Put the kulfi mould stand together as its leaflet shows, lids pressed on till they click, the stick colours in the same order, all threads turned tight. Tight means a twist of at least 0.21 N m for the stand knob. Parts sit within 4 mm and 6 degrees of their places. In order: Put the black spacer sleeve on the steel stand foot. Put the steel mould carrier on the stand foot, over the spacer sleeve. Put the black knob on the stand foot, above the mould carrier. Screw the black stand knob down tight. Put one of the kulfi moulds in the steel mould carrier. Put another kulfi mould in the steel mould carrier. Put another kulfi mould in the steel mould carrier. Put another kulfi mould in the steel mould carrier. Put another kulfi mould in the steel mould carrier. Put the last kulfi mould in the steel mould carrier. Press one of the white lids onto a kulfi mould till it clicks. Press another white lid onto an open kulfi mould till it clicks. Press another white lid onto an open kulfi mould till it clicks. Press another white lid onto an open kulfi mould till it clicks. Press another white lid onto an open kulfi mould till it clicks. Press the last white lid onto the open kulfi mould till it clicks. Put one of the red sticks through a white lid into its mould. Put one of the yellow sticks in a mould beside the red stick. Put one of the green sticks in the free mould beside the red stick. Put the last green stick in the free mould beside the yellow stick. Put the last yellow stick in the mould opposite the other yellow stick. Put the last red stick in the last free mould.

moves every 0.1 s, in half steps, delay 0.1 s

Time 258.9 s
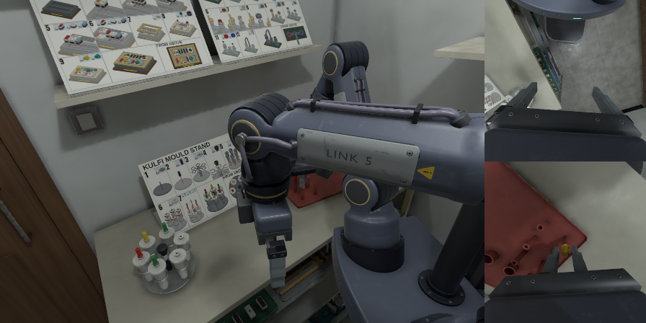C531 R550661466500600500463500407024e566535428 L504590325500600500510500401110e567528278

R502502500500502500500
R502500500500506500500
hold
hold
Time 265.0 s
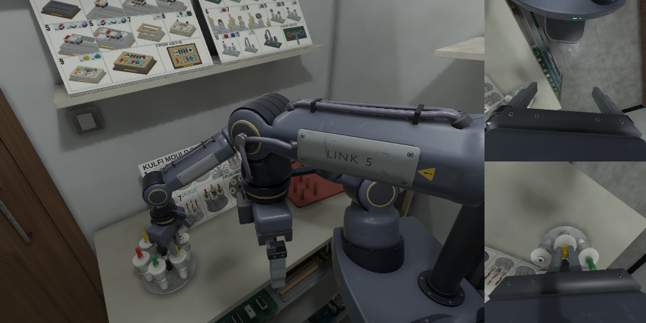C531 R438649380499600501461500408012e508562404 L504590325500600500510500401110e567528277

hold
hold
R502494500
R502478500
R504456499
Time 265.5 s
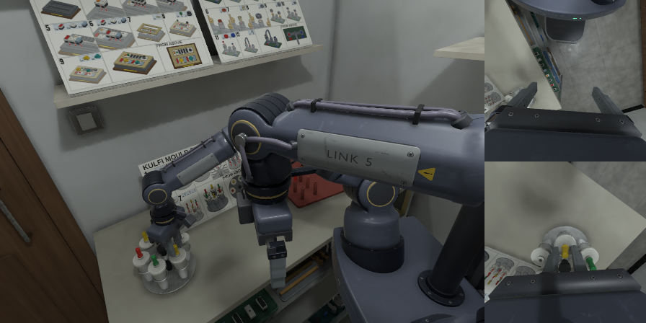C531 R438649380499600501461500408024e508562404 L504590325500600500510500401110e567528277

R504420501
R512396507
R541406535
R576442568e571442557
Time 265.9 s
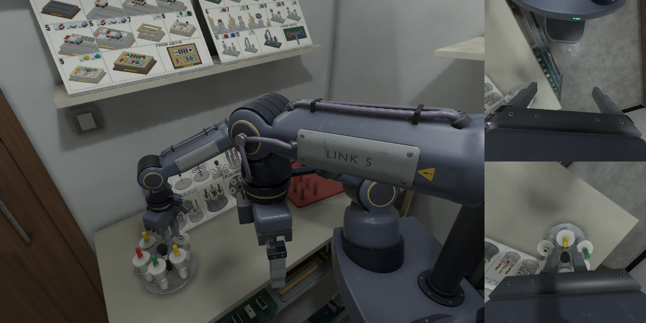C531 R439635381498600501461500408024e512557404 L504590325500600500510500401110e567528277

R598484591
R603508592
R605522594
R607524593500500498500
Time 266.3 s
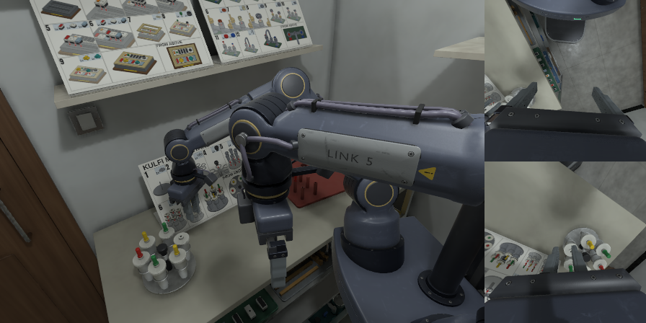C531 R456629396498600501461500408024e529545416 L504590325500600500510500401110e567528277

R607524593
R605524594
R603524592
R605524592
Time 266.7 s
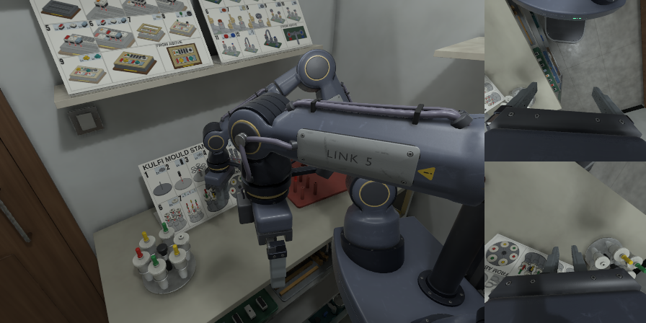C531 R477634416498600501461500408024e547538423 L504590325500600500510500401110e567528277

R605522592
R605522592500500498500
R603522592
R605524592
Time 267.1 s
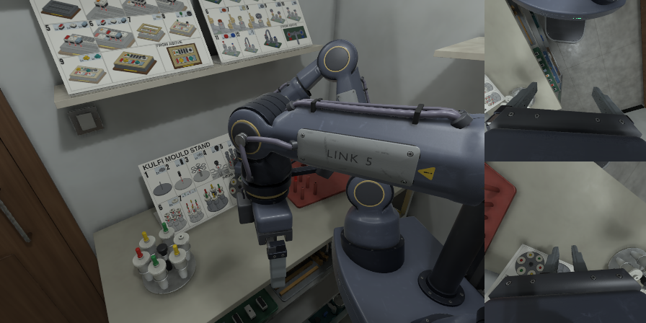C531 R498639435499600500461500408024e561534424 L504590325500600500510500401110e567528277

R602524589
R603524592
R603522592
R605524594
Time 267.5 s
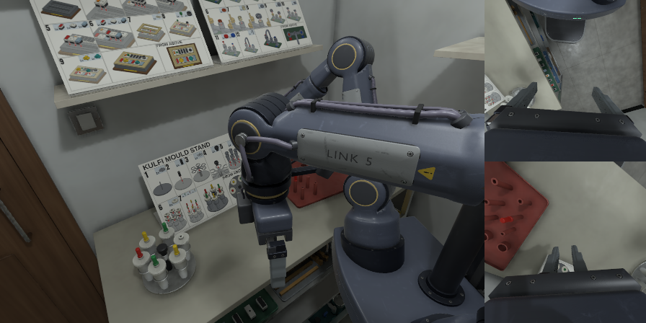C531 R518644454499600500461500408024e567532423 L504590325500600500510500401110e567528278

R602522589
R594522582
R573516565
R549510542
